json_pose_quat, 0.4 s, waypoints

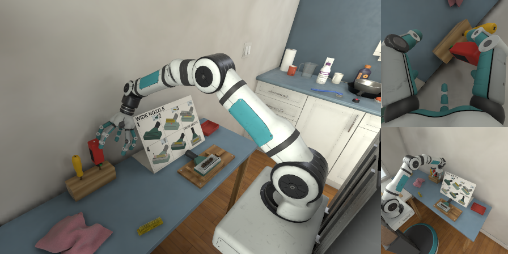R 732 151 194, 1 48 -88, 100 -7 -3, 135, tips 0 -76 146, 72 -23 146, 45 61 146, -45 61 146, -72 -23 146. Base. Camera 49 496 753, 52 -67 -53, -75 -65 8
{"arm": {"position": [0.732, 0.151, 0.194], "rotation": [0.181, -0.712, -0.656, -0.171], "gripper": 0.135, "thumb": [0.000, -0.076, 0.146], "index": [0.072, -0.023, 0.146], "middle": [0.045, 0.061, 0.146], "ring": [-0.045, 0.061, 0.146], "little": [-0.072, -0.023, 0.146]}, "base": [0.000, 0.000, 0.000]}

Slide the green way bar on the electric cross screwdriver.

{"arm": {"position": [0.739, 0.171, 0.134], "rotation": [0.181, -0.712, -0.656, -0.172], "gripper": 0.136, "middle": [0.045, 0.062, 0.146]}}
